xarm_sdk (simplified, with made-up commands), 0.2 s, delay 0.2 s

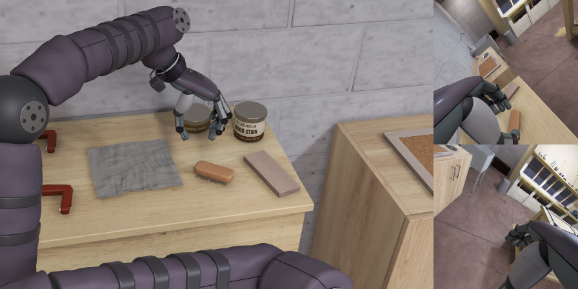R 556 96 1063, 0 0 -100, 100 0 0, 114, tips 15 -24 137, 21 109 141, 4 109 141, -13 110 136, -28 111 118. L 325 678 1069, 0 0 -100, -99 -17 0, 41, tips 15 -16 139, 21 -70 140, 4 -75 140, -12 -75 136, -27 -78 121. Camera 338 -277 1725, 2 81 -58, 100 0 4
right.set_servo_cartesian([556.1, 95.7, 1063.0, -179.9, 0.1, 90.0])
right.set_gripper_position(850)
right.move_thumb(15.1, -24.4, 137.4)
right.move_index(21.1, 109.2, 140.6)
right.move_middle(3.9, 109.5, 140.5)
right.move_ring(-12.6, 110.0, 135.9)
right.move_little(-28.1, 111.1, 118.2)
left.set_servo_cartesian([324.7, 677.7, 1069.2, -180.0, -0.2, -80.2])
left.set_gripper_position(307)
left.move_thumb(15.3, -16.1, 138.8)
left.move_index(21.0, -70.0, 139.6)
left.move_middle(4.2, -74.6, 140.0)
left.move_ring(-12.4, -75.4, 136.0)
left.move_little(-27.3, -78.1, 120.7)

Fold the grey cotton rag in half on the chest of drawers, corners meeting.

right.set_servo_cartesian([556.2, 95.6, 1062.9, -179.9, 0.1, 90.0])
left.set_servo_cartesian([275.9, 743.6, 1015.6, -180.1, 0.3, -74.8])
left.set_gripper_position(364)
left.move_thumb(14.6, -9.9, 139.5)
left.move_index(21.0, -73.9, 140.2)
left.move_middle(4.2, -74.6, 140.7)
left.move_little(-27.3, -77.9, 120.7)
